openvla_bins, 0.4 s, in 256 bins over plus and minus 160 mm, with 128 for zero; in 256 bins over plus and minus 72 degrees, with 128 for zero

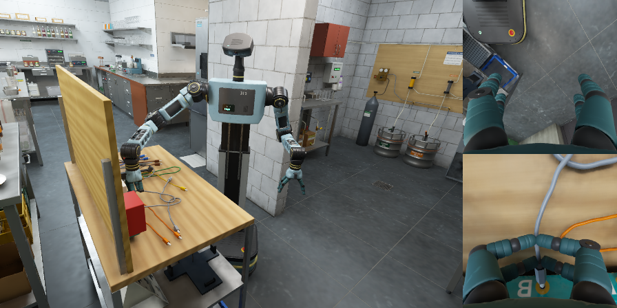R -455 189 1183, -6 92 38, 57 35 -74, 0, tips 19 -11 108, 19 2 109, -19 9 109, -19 -10 109. L 333 199 1392, -5 92 39, 100 7 -4, 112, tips 19 66 131, 19 -66 131, -19 -66 131, -19 66 131. Base. Camera 1540, 5 -92 -39

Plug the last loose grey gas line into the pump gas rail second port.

123 130 124 128 128 128 0 128 128 128 128 128 128 128 128 128 128 128 128 128 128 128 128 128 128 255 128 128 128 128 128 128 128 128 128 128 128 128 128 128 128
